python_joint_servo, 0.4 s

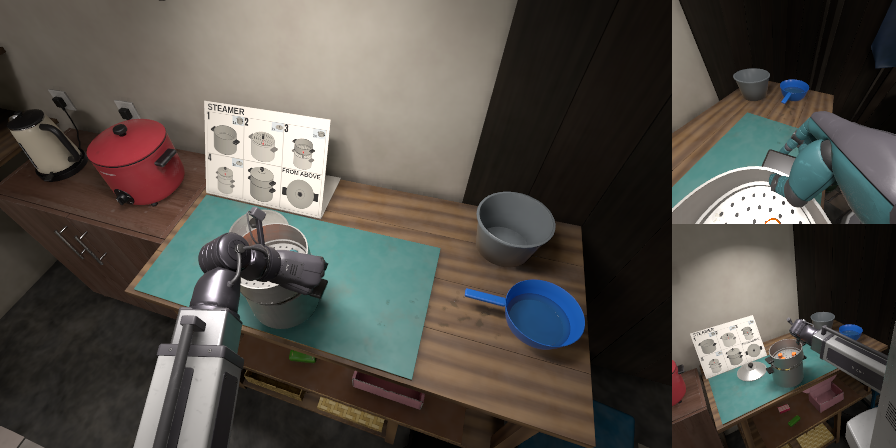R joints -36 99 35 -39 -79 116, 609 262 214, 47 28 -83, 39 -92 -9, 10, tips 14 25 122, 15 67 123, 7 33 70, -8 28 64, -17 31 56. Torso joints 622. Base. Camera 319 -100 889, 46 45 -77, 63 -77 -7
arm.servo_j([-0.634, 1.729, 0.035, -0.688, -1.386, 2.032])
arm.gripper.move(0.010)
arm.move_thumb(0.014, 0.025, 0.122)
arm.move_index(0.015, 0.067, 0.123)
arm.move_middle(0.007, 0.033, 0.070)
arm.move_ring(-0.008, 0.028, 0.064)
arm.move_little(-0.017, 0.031, 0.056)
torso.move(0.622)
base.move(0.000, 0.000, 0.000)

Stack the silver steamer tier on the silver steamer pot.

arm.servo_j([-0.651, 1.691, 0.032, -0.729, -1.362, 2.072])
arm.gripper.move(0.000)
arm.move_thumb(0.021, 0.060, 0.105)
arm.move_index(0.021, 0.033, 0.110)
arm.move_middle(0.007, 0.032, 0.070)
arm.move_ring(-0.008, 0.028, 0.063)
arm.move_little(-0.016, 0.031, 0.057)
